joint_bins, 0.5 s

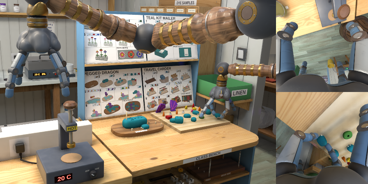R joints 106 58 -101 98 56 -85 23, 425 -670 909, 0 0 -100, 90 -45 0, 40, tips 0 -30 179, 139 0 163, 0 30 178, -141 0 161. L joints -24 75 70 98 -77 -111 21, 676 448 1257, 0 0 -100, 0 -100 0, 195, tips 0 110 179, 110 0 179, 0 -110 179, -110 0 179. Torso joints 522. Base. Camera -66 1056 1490, 51 -82 -26, -84 -54 4

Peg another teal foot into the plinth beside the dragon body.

109 130 149 153 133 98 188 48 128 128 128 127 128 129 128 128 128 130 128 129 128 128 128 128 128 128 128 255 128 128 128 128 128 128 128 128 128 128 128 128 128 128 128 128
